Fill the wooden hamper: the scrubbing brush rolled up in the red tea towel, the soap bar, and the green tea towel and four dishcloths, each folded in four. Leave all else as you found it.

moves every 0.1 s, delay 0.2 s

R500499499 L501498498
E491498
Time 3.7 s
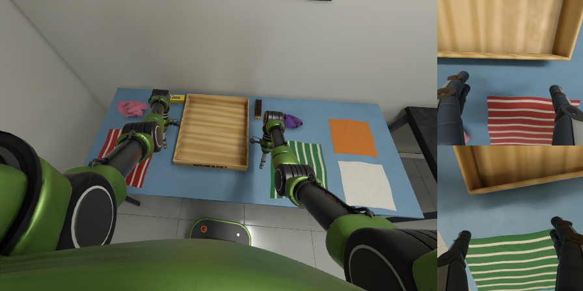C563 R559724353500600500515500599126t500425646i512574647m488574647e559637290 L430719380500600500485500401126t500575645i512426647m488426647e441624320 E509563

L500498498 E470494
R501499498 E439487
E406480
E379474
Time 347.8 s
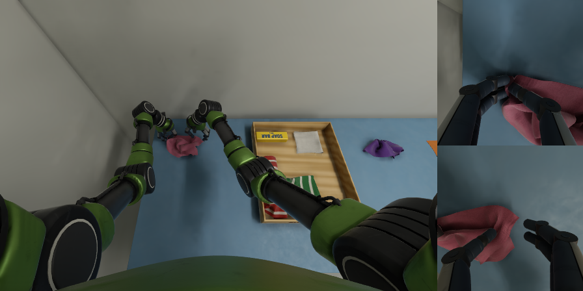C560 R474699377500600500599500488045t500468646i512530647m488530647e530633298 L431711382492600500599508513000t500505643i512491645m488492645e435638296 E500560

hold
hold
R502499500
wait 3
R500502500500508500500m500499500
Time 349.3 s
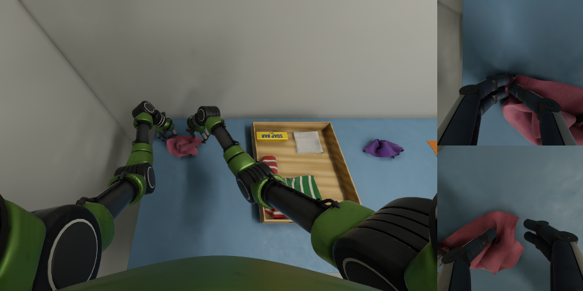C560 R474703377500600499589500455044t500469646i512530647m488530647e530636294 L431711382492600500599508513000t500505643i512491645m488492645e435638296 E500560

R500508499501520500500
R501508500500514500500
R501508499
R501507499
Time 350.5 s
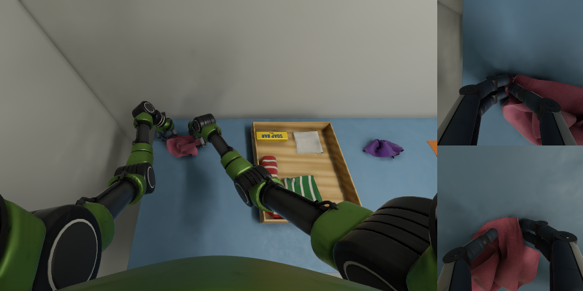C560 R473711378500600500569500428040t500472645i512529647m488529647e528637292 L431711382492600500599508513000t500505643i512491645m488492645e435638297 E500560

R500502499t500515496i500488497m500489497
R500502499t500523491i500482494m500482494
R500501500t500518494i500485496m500485496
Rt500507499i500493499m500493499
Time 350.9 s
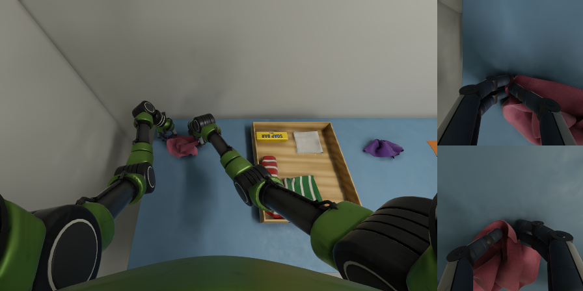C560 R473711378500600500569499428020t500483642i512519645m488519645e528636293 L431711382492600499599508513000t500505643i512491645m488492645e435637297 E500560

R500499501t500498503i500499502m500499502
Rt500494504i500504502m500504502
R499500501t500489505i500507503m500507503
Rt500487505i500510503m500510503
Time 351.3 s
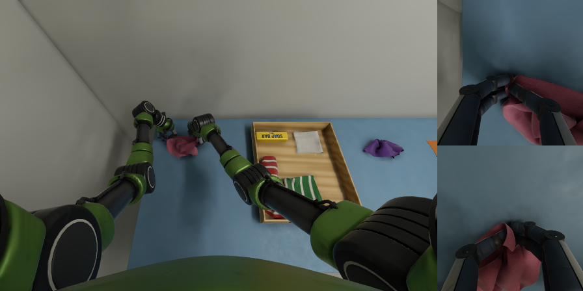C560 R473711378501600499569499428000t500493640i512510643m488510643e527635293 L431711382492600499599508513000t500505643i512491645m488492645e435637297 E500560

R499500500499500499500t500489504m500509503
Rt500490503i500506502m500508502
Rt500491502
R501502499500500500500t500491502i500501500m500504501 L501503498
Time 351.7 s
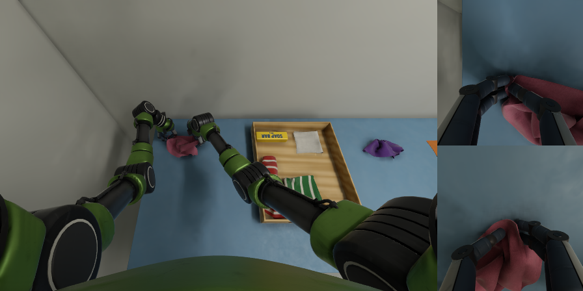C560 R472711379501600499569499428019t500483644i512519646m488519646e527635294 L431711382492600499599508513000t500505643i512491645m488492645e435637297 E500560

Rt500492502
Rt500493502
Rm500501500
Rt500498501i500499500m500498500
R501503499t500504499i500497499m500495499
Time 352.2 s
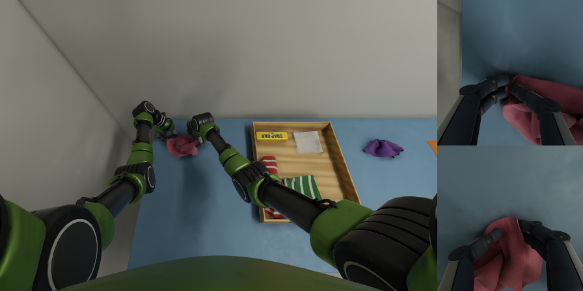C560 R472711379501600499569499428027t500478646i512521646m488523647e526634295 L431711382492600499599508513000t500505643i512491645m488492645e435637297 E500560

R500503500499500499500t500509497i500493498m500492497
Rt500513495i500490497m500489496
R500503499t500511496
R500501500499500499500t500507498i500494499m500494499
Rt500504500m500496500
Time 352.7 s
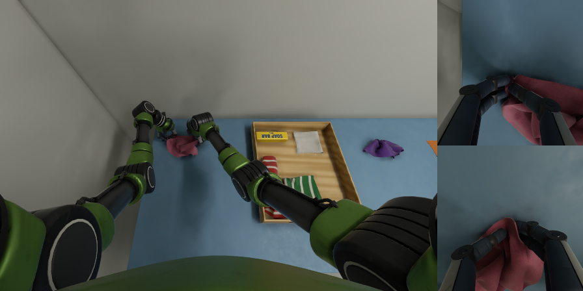C560 R472711379502600499569498428008t500488642i512513644m488513644e526634295 L431711382492600499599508513000t500505643i512491645m488492645e435637297 E500560

R499500501499500499500t500503500i500497500
Rt500503500i500497500m500497500
R499500501499500499500t500503500i500497500m500497500
R499500500499500499500t500503500i500497500m500496500
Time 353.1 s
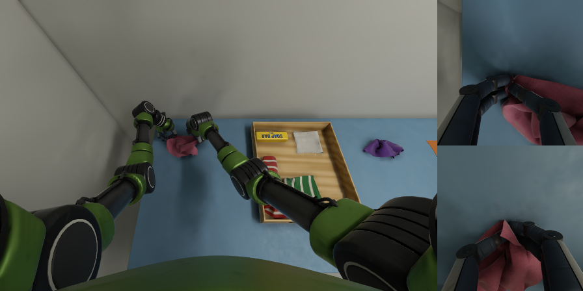C560 R471712380503600497569496428000t500493641i512508643m488509643e525632296 L431711382492600499599508513000t500505643i512491645m488492645e435637297 E500560

R499501500499500499500t500503499i500496499
R499501500499500499500t500504499m500496499
R499501501498500499500i500495499m500496499
hold
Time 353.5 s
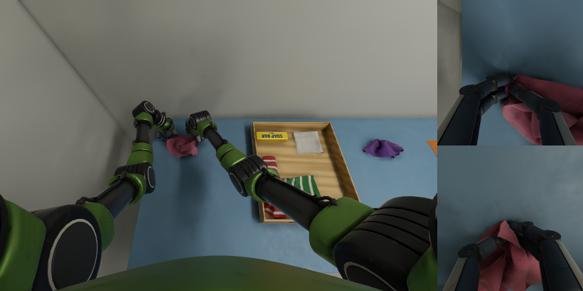C560 R471712380504600496569494428000t500494642i512507644m488507644e524631298 L431711382492600499599508513000t500505643i512491645m488492645e435637297 E500560

R500502501499500499500t500504499m500495499
R500502500t500505498i500495498
R500502500i500494498
R500502500m500494498
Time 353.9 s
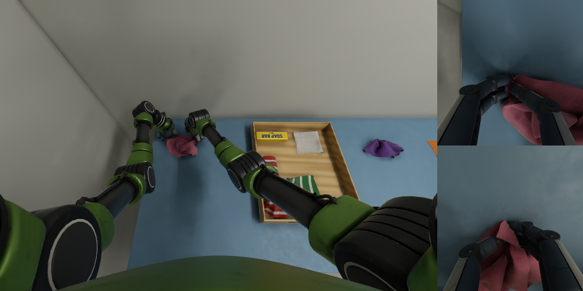C560 R470711381506600495569492428000t500495642i512507645m488507645e522628301 L431711382492600499599508513000t500505643i512491645m488492645e435637297 E500560

hold
R500502500
hold
Rt500505498
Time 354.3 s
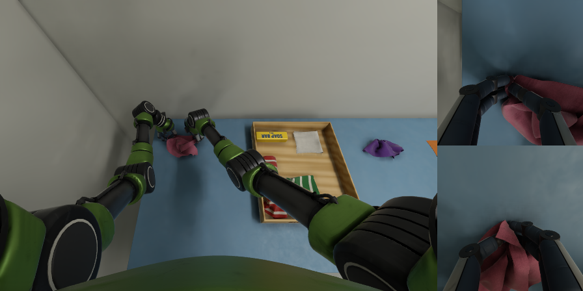C560 R470711381506600494569492428000t500495642i512507645m488507644e521627301 L431711382492600499599508513000t500505643i512491645m488492645e435637297 E500560

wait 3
R501498499 L501499498
R501495499 L501495498
R501491499 L501491498
R501487499i500494498 L501488498t500496498
